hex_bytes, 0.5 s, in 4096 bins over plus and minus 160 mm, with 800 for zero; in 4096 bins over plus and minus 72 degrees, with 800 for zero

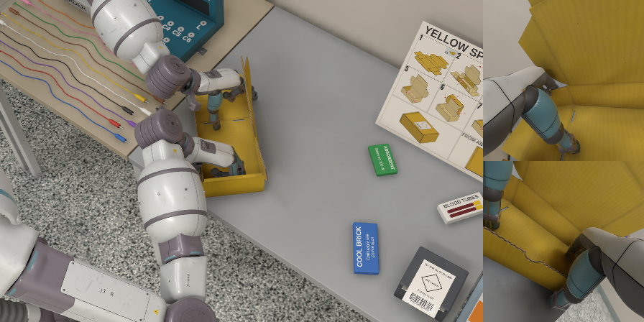R -59 1459 881, 6 99 -13, 100 -5 8, 65, tips 21 0 153, 21 116 154, 8 55 93. L -17 1449 1098, 28 96 -5, -76 19 -62, 77, tips 21 10 152, 22 -120 155, 9 -55 94. Base. Camera 1483, 0 84 54, 100 0 0

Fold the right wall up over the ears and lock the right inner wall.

80080080080080080073D80080080080080080080080080080080080080080080061280C8068007FE8108067FC8077ED800800800
